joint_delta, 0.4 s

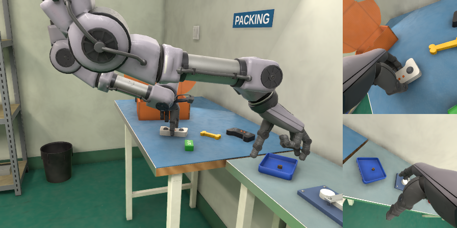R joints 28 -12 56 163 48 -170, 622 -29 104, 0 0 -100, 100 0 0, 96, tips 15 -12 123, 26 105 124, 5 106 125, -11 40 66, -27 37 60. L joints 0 0 72 -39 -69 93, 400 370 20, 0 0 -100, -19 -98 0, 36, tips 15 -20 124, 23 -70 126, 5 -71 125, -11 -40 64, -27 -38 58. Torso joints 625. Base. Camera 303 -623 377, 8 96 -28, 100 -8 4

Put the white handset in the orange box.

Rt500500500r500501499l500500500 L484498597514436447484t503470491i499517495m500514495r500500496l500500497 B500500500
